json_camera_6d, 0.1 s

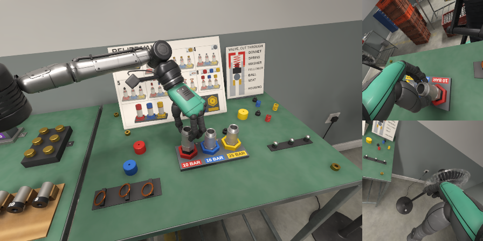R 557 35 37, 4 78 62, 29 -60 74, 96, tips 15 -12 123, 21 106 124, 4 106 125, -13 107 122, -28 104 102. L 18 35 496, 4 78 62, -75 -39 54, 27, tips 15 -24 124, 24 -66 125, 7 -66 126, -10 -43 56, -22 -42 51. Base. Head 18 30. Camera 433, -5 -78 -62
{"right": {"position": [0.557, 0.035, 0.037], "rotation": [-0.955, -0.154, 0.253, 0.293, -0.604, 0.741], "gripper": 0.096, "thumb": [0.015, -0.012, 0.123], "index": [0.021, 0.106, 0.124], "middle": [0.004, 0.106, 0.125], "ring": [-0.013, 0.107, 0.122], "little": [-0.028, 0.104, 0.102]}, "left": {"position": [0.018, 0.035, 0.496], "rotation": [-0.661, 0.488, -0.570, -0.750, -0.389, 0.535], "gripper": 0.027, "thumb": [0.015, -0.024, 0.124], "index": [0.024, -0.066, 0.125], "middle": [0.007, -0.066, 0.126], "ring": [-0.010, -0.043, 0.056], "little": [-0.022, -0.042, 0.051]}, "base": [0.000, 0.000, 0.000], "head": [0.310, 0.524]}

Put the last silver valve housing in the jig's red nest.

{"right": {"position": [0.557, 0.035, 0.037], "rotation": [-0.955, -0.154, 0.253, 0.293, -0.604, 0.741], "gripper": 0.096, "thumb": [0.015, -0.012, 0.123], "index": [0.021, 0.106, 0.124], "middle": [0.004, 0.106, 0.125], "ring": [-0.013, 0.107, 0.122], "little": [-0.028, 0.104, 0.102]}, "left": {"position": [0.019, 0.037, 0.498], "rotation": [-0.640, 0.508, -0.576, -0.767, -0.376, 0.521], "gripper": 0.012, "thumb": [0.016, -0.045, 0.118], "index": [0.023, -0.056, 0.123], "middle": [0.006, -0.056, 0.122], "ring": [-0.011, -0.044, 0.055], "little": [-0.021, -0.042, 0.051]}, "base": [0.000, 0.000, 0.000], "head": [0.310, 0.524]}
